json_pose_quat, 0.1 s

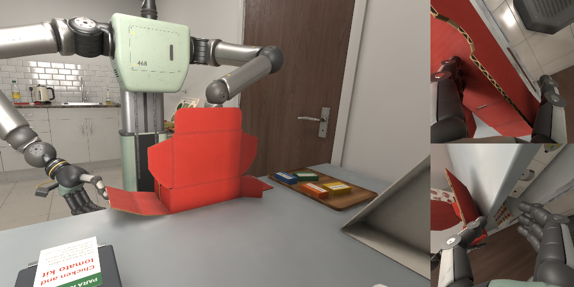R 394 -254 821, 61 59 -53, -38 -37 -85, 52, tips 0 -35 145, 23 35 147, 0 35 147, -23 35 147. L 421 81 829, 8 -7 -99, -76 64 -10, 126, tips 0 76 145, 23 -74 147, 0 -74 147, -23 -73 147. Base. Camera 1075 -290 1146, -83 50 -22, 51 86 3
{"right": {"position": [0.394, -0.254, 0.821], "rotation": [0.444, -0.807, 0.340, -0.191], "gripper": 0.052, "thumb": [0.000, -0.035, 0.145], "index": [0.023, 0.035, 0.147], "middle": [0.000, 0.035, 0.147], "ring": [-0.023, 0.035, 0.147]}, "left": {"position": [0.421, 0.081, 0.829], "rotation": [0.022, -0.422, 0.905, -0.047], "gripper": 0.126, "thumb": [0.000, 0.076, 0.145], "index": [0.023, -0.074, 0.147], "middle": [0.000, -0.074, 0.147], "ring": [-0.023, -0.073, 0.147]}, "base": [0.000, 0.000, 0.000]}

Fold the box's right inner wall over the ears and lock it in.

{"right": {"position": [0.400, -0.237, 0.858], "rotation": [0.442, -0.820, 0.307, -0.194], "thumb": [0.000, -0.036, 0.146], "middle": [0.000, 0.034, 0.146], "ring": [-0.023, 0.034, 0.147]}, "left": {"position": [0.416, 0.086, 0.811], "rotation": [-0.001, -0.414, 0.910, 0.002], "gripper": 0.117, "index": [0.023, -0.053, 0.152], "middle": [0.000, -0.058, 0.152], "ring": [-0.023, -0.075, 0.146]}, "base": [0.000, 0.000, 0.001]}
